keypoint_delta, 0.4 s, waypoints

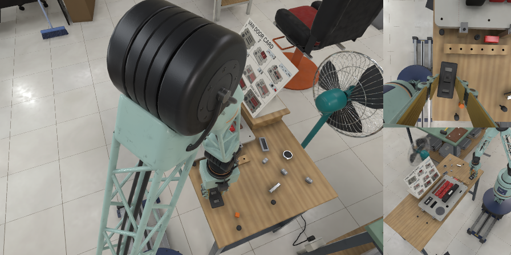R 96 966 344, 0 100 0, 97 -1 25, 53. Base. Camera 1036, 0 82 57, 100 0 0

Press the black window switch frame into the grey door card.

R491446581512500501487501496 B500500500
